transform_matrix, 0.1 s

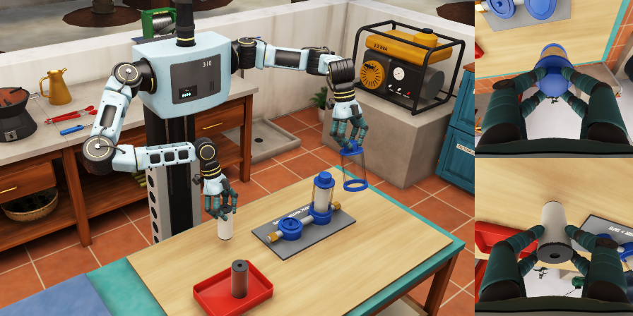R 437 -106 145, 31 11 -94, -33 94 0, 26, tips 19 -20 129, 19 22 130, -19 22 131, -19 -21 130. L 599 252 363, 33 1 -95, 14 99 6, 18, tips 19 17 130, 19 -18 130, -19 -17 130, -19 17 130. Base. Camera 1387 -754 1065, -69 50 -53, 58 81 1
right matrix: -0.891 -0.331 0.311 0.437 -0.313 0.944 0.107 -0.106 -0.329 -0.002 -0.944 0.145; gripper: 0.026; thumb: 0.019 -0.020 0.129; index: 0.019 0.022 0.130; middle: -0.019 0.022 0.131; ring: -0.019 -0.021 0.130
left matrix: -0.934 0.142 0.326 0.599 0.155 0.988 0.013 0.252 -0.320 0.063 -0.945 0.363; gripper: 0.018; thumb: 0.019 0.017 0.130; index: 0.019 -0.018 0.130; middle: -0.019 -0.017 0.130; ring: -0.019 0.017 0.130
base: 0.000 0.000 0.000

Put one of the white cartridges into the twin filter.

right matrix: -0.872 -0.396 0.289 0.458 -0.378 0.918 0.118 -0.056 -0.312 -0.006 -0.950 0.168; gripper: 0.011; thumb: 0.018 0.011 0.111; index: 0.019 -0.027 0.093; middle: -0.019 -0.026 0.093; ring: -0.019 0.027 0.093
left matrix: -0.934 0.142 0.327 0.599 0.155 0.988 0.012 0.252 -0.321 0.062 -0.945 0.364; gripper: 0.003; thumb: 0.017 -0.015 0.112; index: 0.024 0.029 0.088; middle: -0.013 0.029 0.091; ring: -0.014 -0.030 0.088
